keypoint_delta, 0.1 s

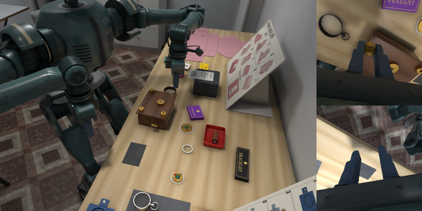R -209 514 506, 0 100 0, -52 0 86, 31. L 80 527 787, 0 100 0, -1 0 -100, 18. Base. Camera 646, 1 63 77, 100 -2 0

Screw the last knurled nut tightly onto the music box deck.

R500499500 L485503483509500519491500480
